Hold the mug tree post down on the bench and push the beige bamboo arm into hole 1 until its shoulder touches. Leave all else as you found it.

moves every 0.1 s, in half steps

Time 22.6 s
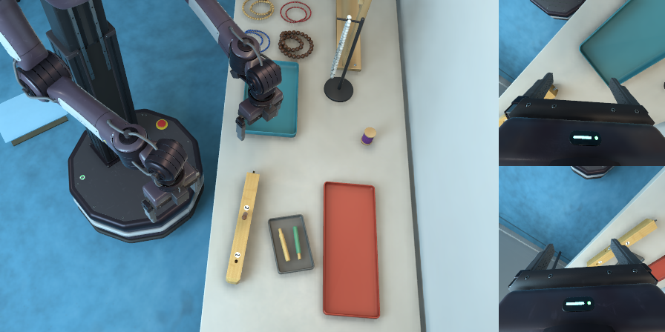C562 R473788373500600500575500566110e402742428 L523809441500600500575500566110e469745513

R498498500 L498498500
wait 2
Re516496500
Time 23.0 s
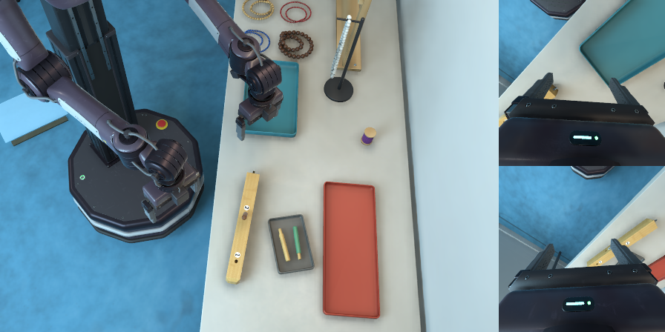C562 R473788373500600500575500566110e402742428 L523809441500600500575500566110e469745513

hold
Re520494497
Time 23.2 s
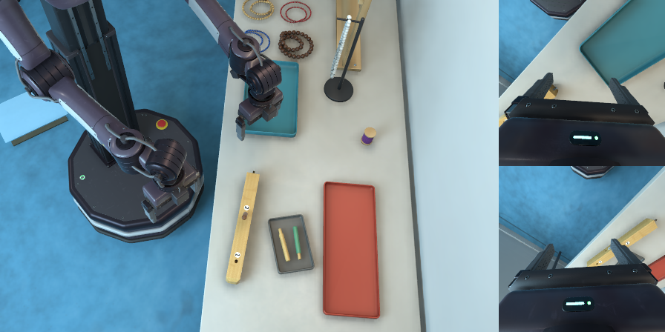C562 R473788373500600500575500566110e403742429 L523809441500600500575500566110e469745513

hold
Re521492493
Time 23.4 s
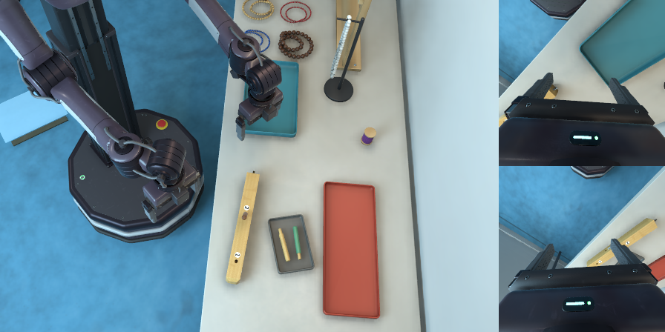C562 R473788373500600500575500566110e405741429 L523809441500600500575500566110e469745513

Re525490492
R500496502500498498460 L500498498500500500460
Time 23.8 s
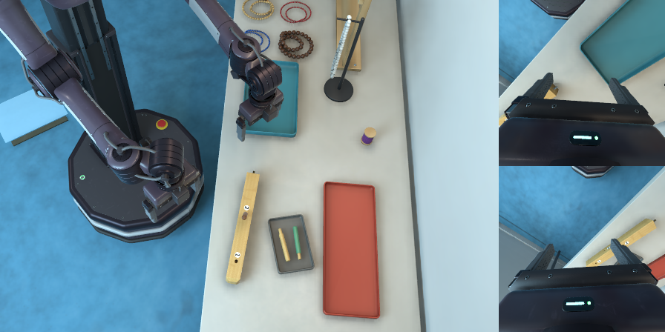C562 R473788373500600499573500568106e408740428 L523808440500600499576500565106e469745513

R515474492490470494460e509494487 L510474456491510496460
R522466490485460491460e511494485 L514466439488512495460
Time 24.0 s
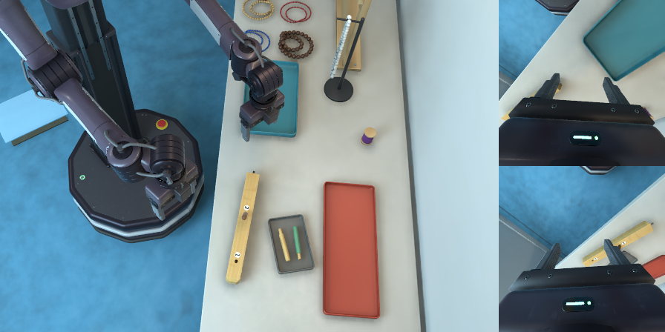C562 R474786373502600496568502573085e408740427 L524807436501600498577501564085e470745510

R530458486483452488460 L518458423485516491460
R532452486481446488462 L519452413483518490460
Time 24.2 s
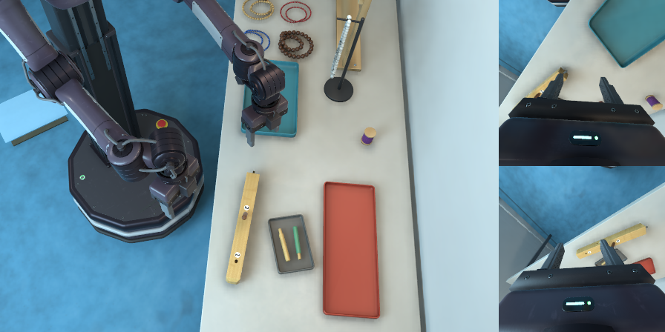C562 R478781371508599490551505586070e409740426 L527801426504599491582502558070e472745506

R534450487481444488500 L519450411484518492460
R534450487480444486500 L521450410484518492466
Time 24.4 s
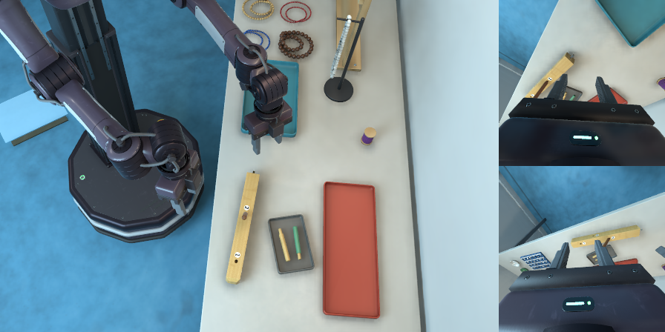C562 R482775369516598485531510595042e410739424 L529796416506599484586503552047e475744500

R534450487480444486500 L521448410484518492500
R533450490481444488500 L519448411484518492500
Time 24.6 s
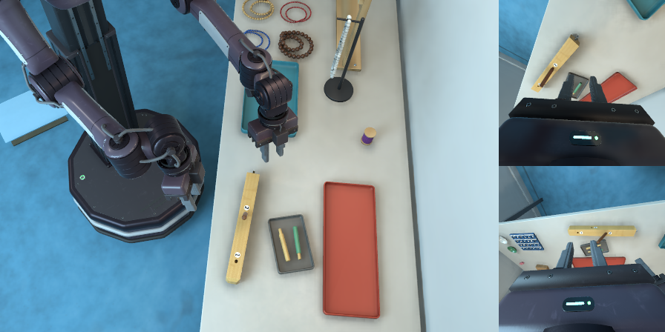C562 R487770368525595481510516598032e410738422 L532791406508597478589503545030e478742494

R533448490481444488500 L521450410481518490500
R534448489480444486500e497484447 L521450410481518490500
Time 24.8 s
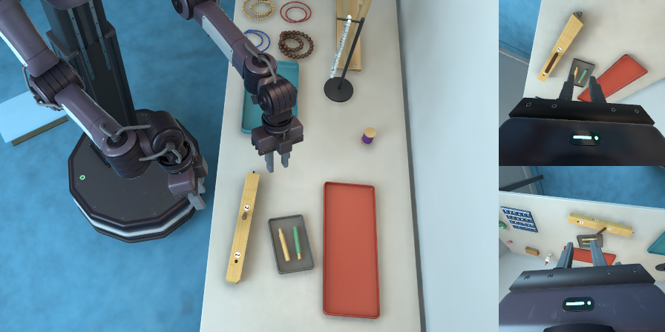C562 R490764366533592481490524597032e411737419 L534785395510595471592503539028e480740488

R535450491480444486500e489482439 L519448411484518492500
R533450492481444488500 L517450418484516492500
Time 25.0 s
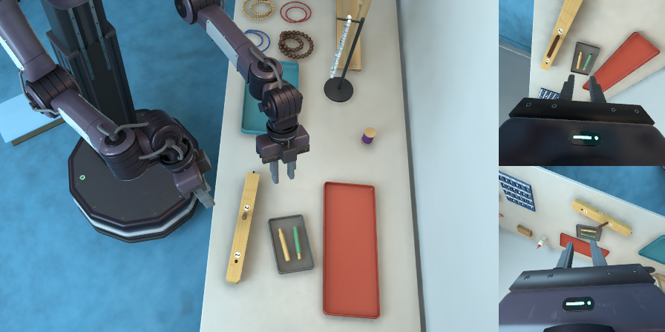C562 R495759365542589481471532590032e410735413 L537780385510593464595502532028e483737482

R533448494480444486500 L513458429486514493500
R532448494480448486500e480474435 L511466446488512495500
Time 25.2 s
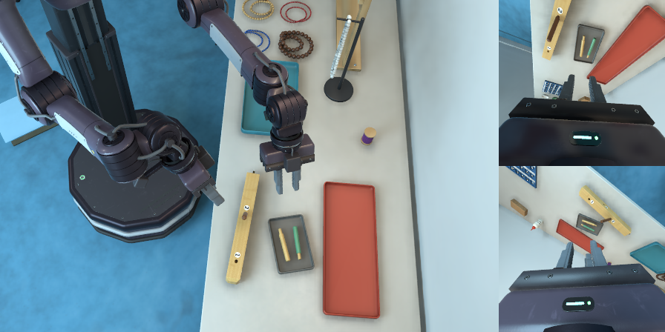C562 R499754364550586485454541579032e409733408 L538775377510591459596501527028e485733477

R526454496483454490500e473466426 L507474463491508496500
R520464497487462491500e478466437 L505484480495504497500
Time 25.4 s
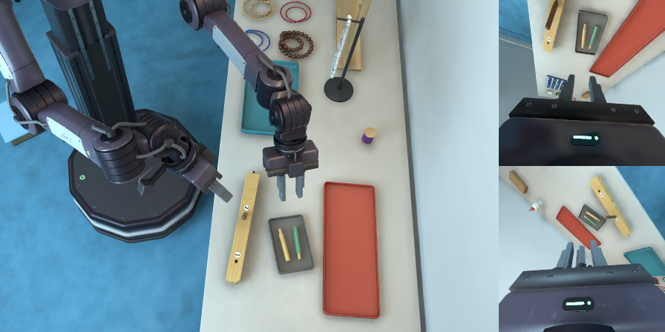C562 R502749363555583488442548566032e406730400 L539772372510589455597500523028e486731474

R515474500492474494500e488476460 L500492494498502499500
R507484502495486497500e496484476
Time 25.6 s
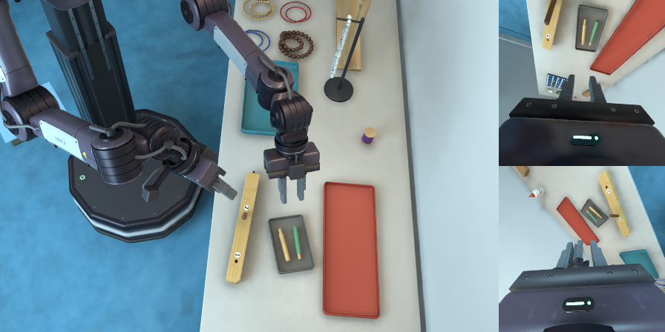C562 R504746362558581492437552558032e405727395 L539771370510589455597500522028e487731473

R503492503498494499500
R500496502500498498500
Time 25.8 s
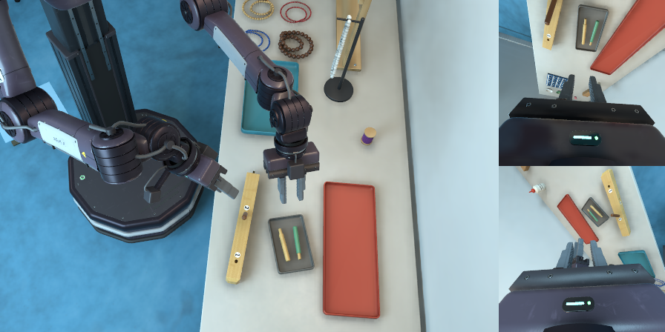C562 R504745362559581492436552556032e404726394 L539772370510588454597500522028e487731473

R499498502
hold
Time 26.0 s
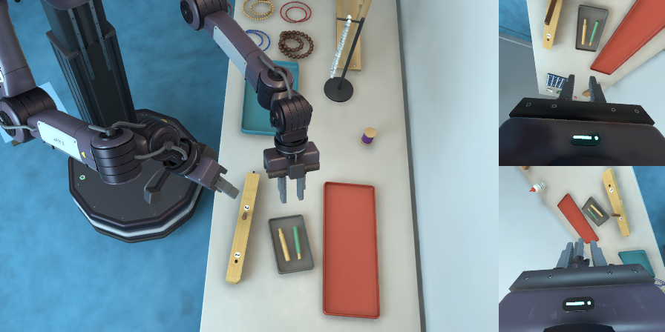C562 R504745362559580493436553555032e404726394 L539772371510588454597500522028e487731473

hold
hold
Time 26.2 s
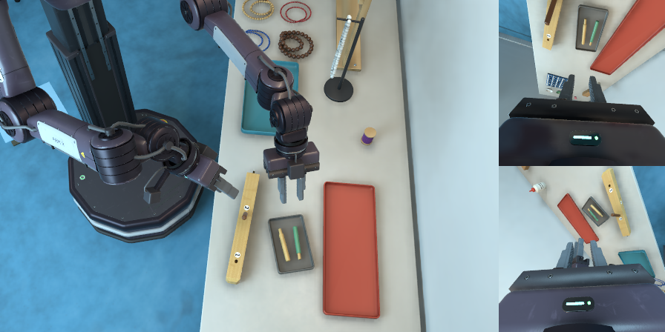C562 R504745362559580493436553555032e404727394 L539772371510588454597500522028e487731473

R499496504 L500498506
R500496506
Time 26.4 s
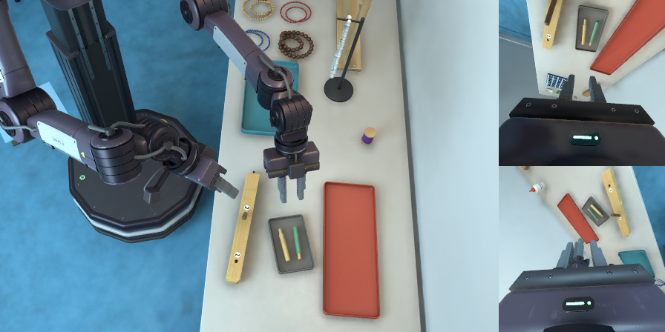C562 R504745363559580493436553555032e404727394 L539772371510588454597500522028e486731473

hold
hold
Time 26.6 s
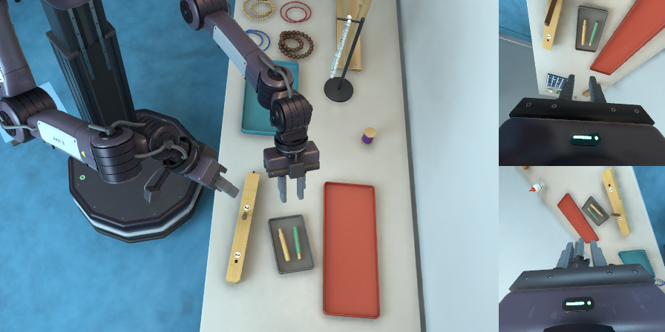C562 R504745363559580493436553555032e404727394 L539772371510588454597500522028e486731474

hold
R499500502 L499500502
R499508502e503506497 L499506502e505504495
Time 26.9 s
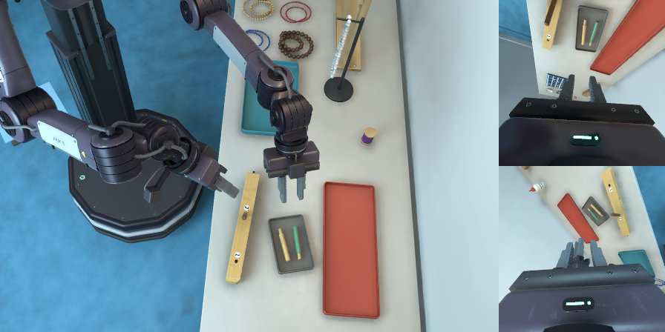C562 R504745363559580493436553555032e404727394 L539772371510588454597500522028e486731474

R497520503e503518497 L499518502e505518495
R499530502e503530497 L500530502e505530495
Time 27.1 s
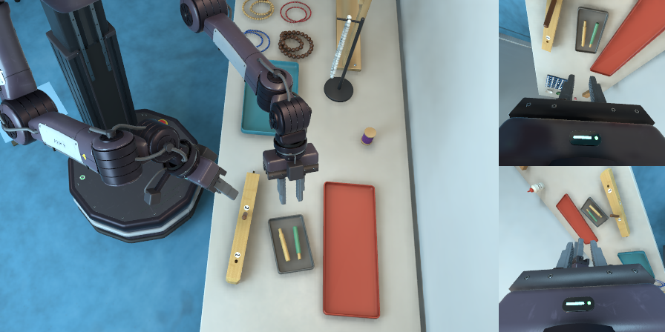C562 R504748363559580493436553555032e404729394 L539775371510588454597500522028e486733474

R500538502e504538499 L500540502e505536497
R499548502e500542502 L499548502e505538497
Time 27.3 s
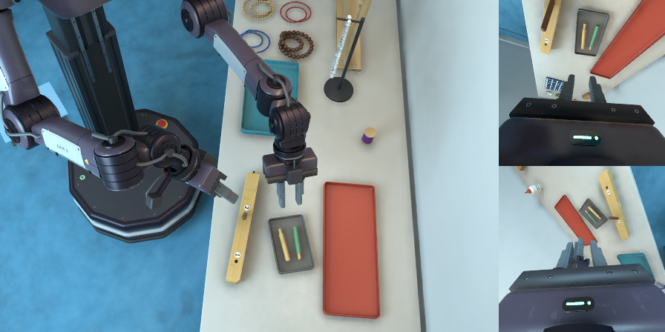C562 R504753363559580493436553555032e404733394 L540780371510588454597500522028e487738474

R499550502e499542502 L499550504e503538497
R499542502e500540500 L499544504e503536497
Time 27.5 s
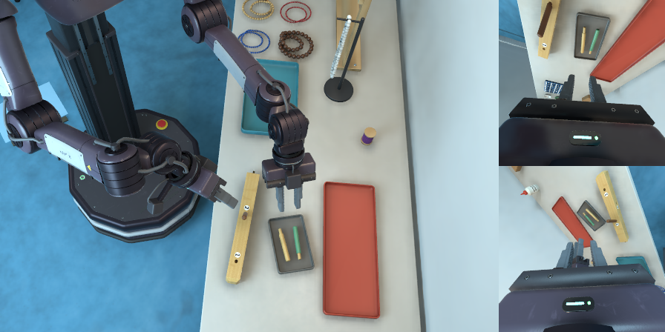C562 R504759363559580493436553555032e403739395 L540786371510588454597500522028e487743474

R499538504e501536498 L499538502e505536497
R499538504e503538497 L499538502e505536495
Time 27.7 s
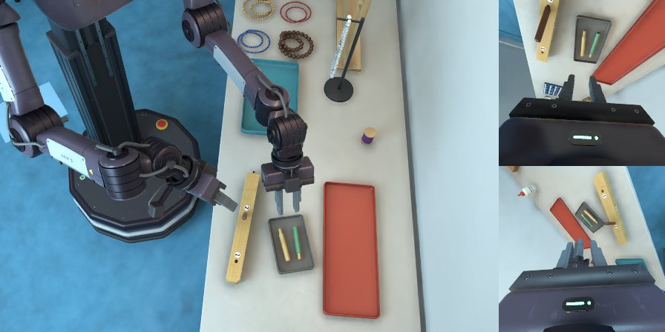C562 R504764363559580493436553555032e403743395 L540790371510588454597500522028e487747474

R499538502e503538497 L499540502e505538495
R499538502e503538497 L499540502e505538495
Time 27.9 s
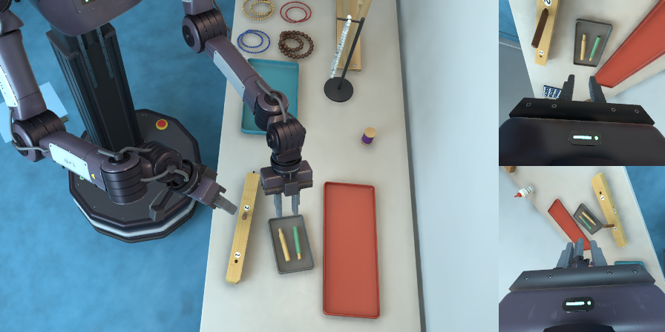C562 R504767363559580493436553555032e403748395 L539794371510588454597500522028e487752474

R499538502e504538499 L500538502e505538495
R499540502e504538499 L499538502e503538495
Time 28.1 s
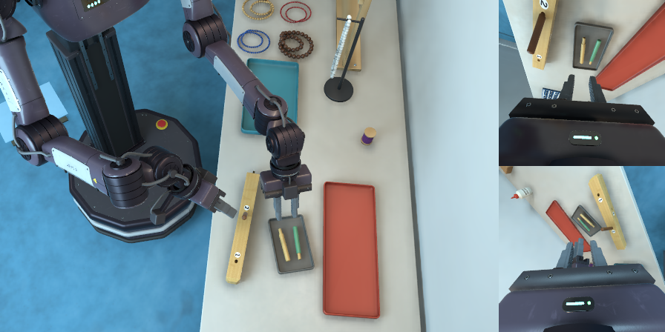C562 R504772363559580493436553555032e403753395 L540799371510588454597500522028e487756474

R499538502e504538499 L499538502e503538497
R499540502e504538499 L499540504e505538497
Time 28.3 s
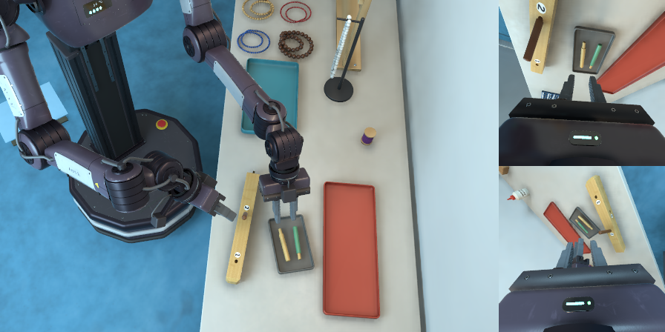C562 R504778363559580493436553555032e403757395 L539804371510588454597500522028e487761474

R500538502e503538497 L501540504e505536497
R499538504e503538497 L499538502e503536495
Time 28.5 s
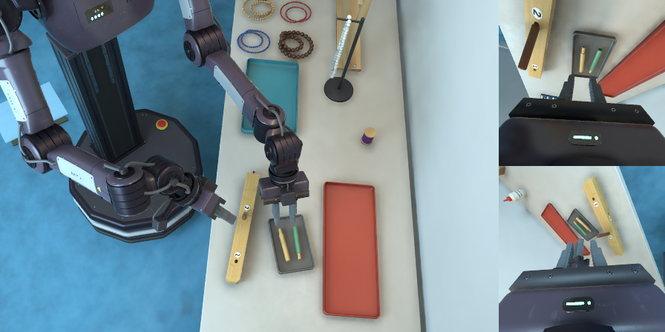C562 R504782363559580493436553555032e403762395 L540809371510588454597500522028e487766474

R499534502e505536497 L499534502e503536495
R499526502e509532496 L499526502e503536495
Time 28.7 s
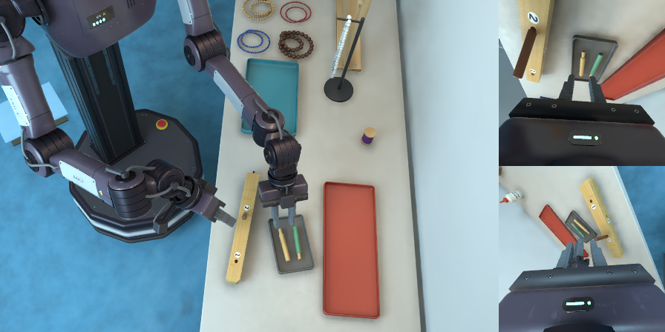C562 R504786363559580493436553555032e403766395 L539813371510588454597500522028e486770474

R499514502e509520496 L499514502e505522495
hold
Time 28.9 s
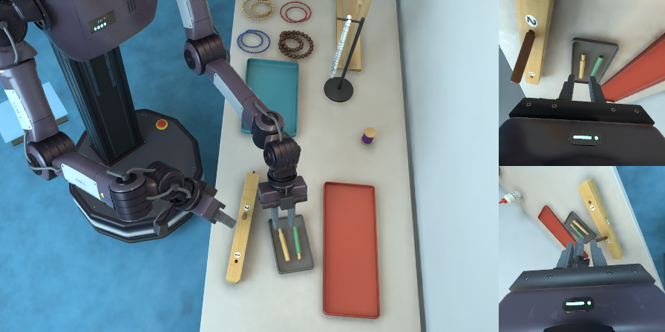C562 R504787363559580493436553555032e404769394 L539814371510588454597500522028e486774474

hold
hold
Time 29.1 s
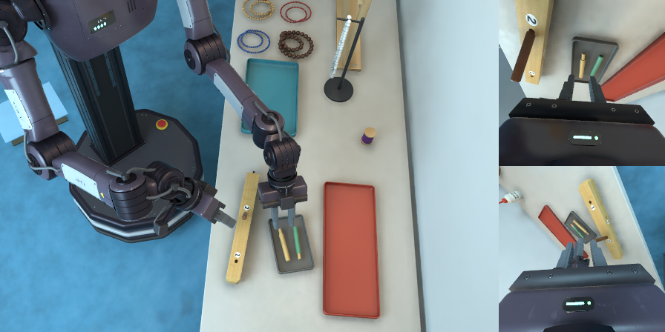C562 R504787363559580493436553555032e404769394 L539814371510588454597500522028e487774473

hold
hold
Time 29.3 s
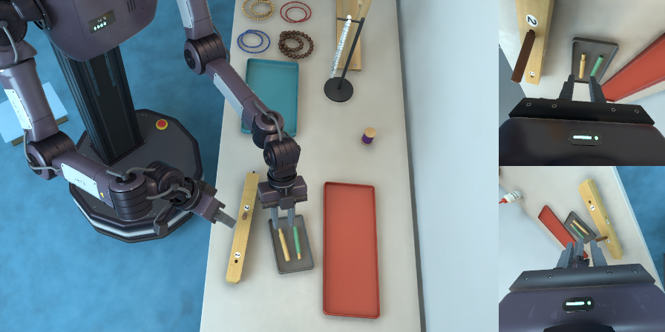C562 R504787363559580493436553555032e404769394 L539814371510588454597500522028e487773474

L502512500500500500493
L503524495
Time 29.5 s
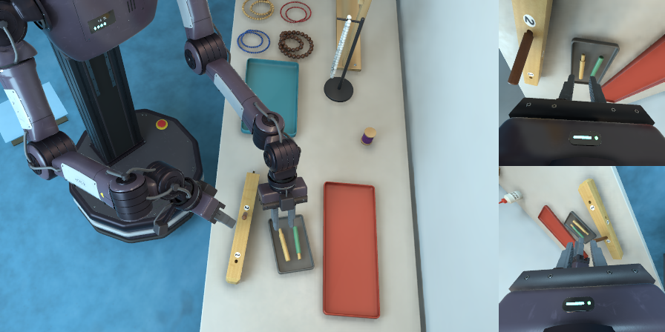C562 R504787363559580493436553555032e404769394 L540816371510588455597500522028e487773473

L502540491
L503548487
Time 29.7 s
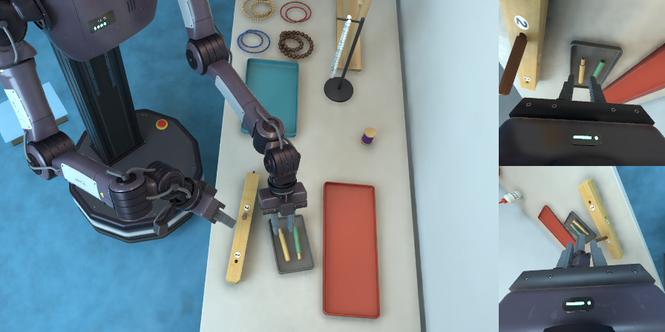C562 R504787363559580493436553555032e404769394 L540821369510589455597500522027e488773473

L503546489
L502536493
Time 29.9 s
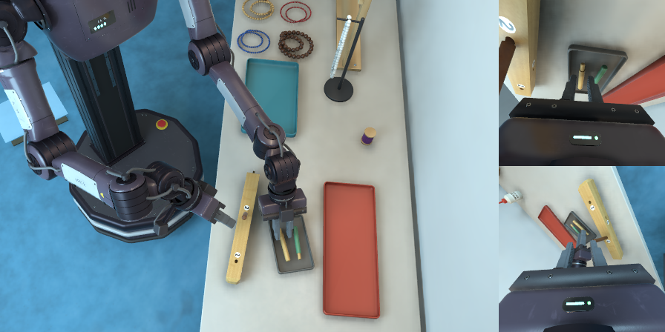C562 R504787363559580493436553555032e404769394 L541826368510589455597500522021e489771471

L501524498498500499500
L500512500
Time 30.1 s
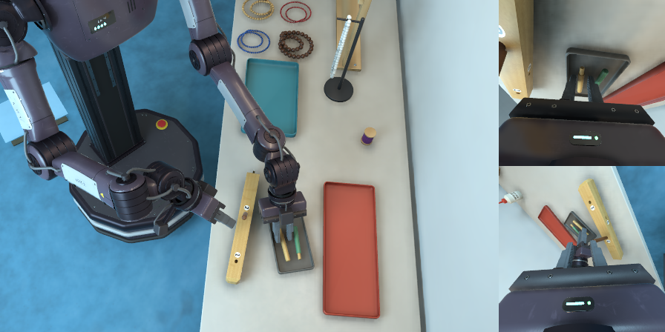C562 R504787363559580493436553555032e404769394 L541828367511588454597500522021e490771471

L499506502
hold
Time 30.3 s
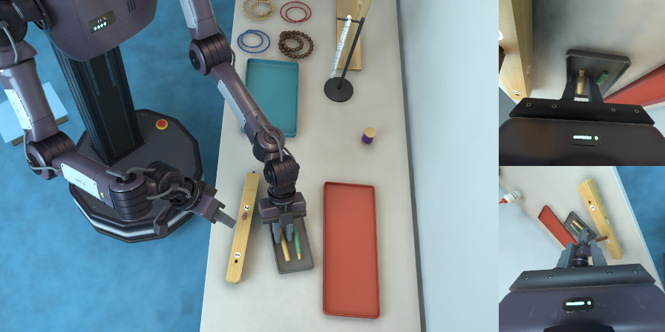C562 R504787363559580493436553555032e404769394 L541829367511588454597500522021e490771471

hold
L499498502500500500479
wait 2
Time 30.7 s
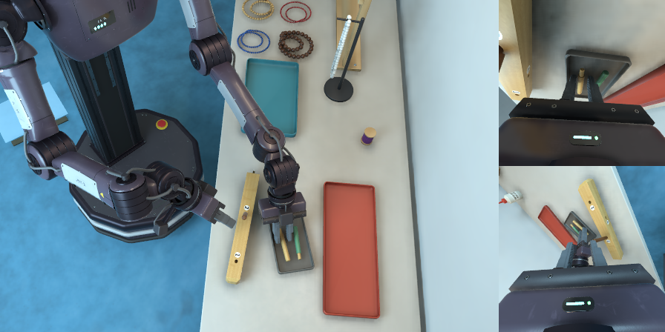C562 R504787363559580493436553555032e404769394 L541829367511588454597500522020e490771471

hold
hold
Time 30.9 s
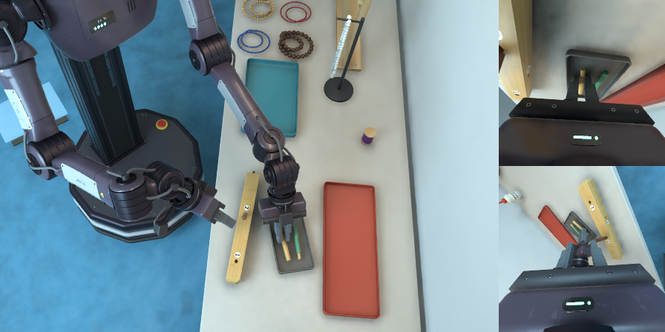C562 R504787363559580493436553555032e404769394 L541829367511588454597500522011e490771471

hold
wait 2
L499490502
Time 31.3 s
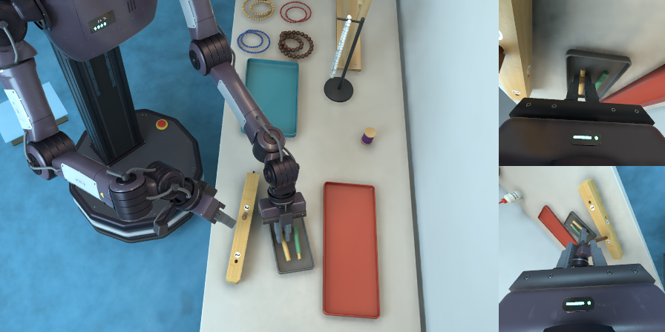C562 R504787363559580493436553555032e404769394 L541829367511588454597500522011e490771471

L497478503
L495466503499506496500
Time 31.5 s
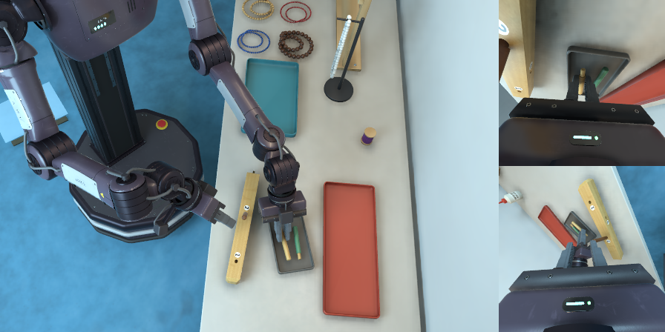C562 R504787363559580493436553555032e404769394 L541827367511588454597500522011e490771471

L490458502496514493500
L484450504495522487500
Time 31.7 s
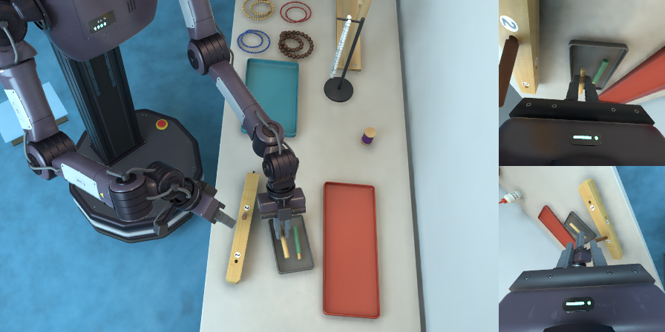C562 R504787363559580493436553555032e404769394 L539821367511587451599496515011e489772472

L477448506491532482500
L472450505490540478500
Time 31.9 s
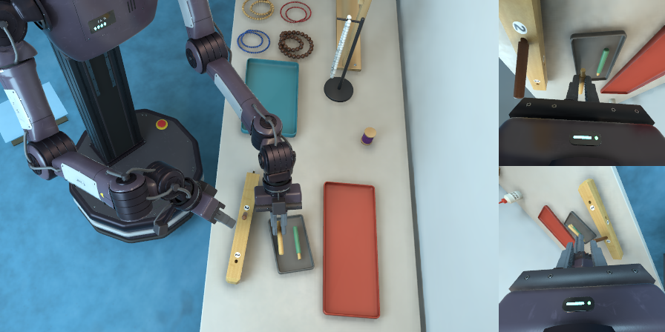C562 R504787363559580493436553555032e404769394 L536815367511584447599488502011e487774475

L468452506487546474500
R505498503 L466454504487548472500
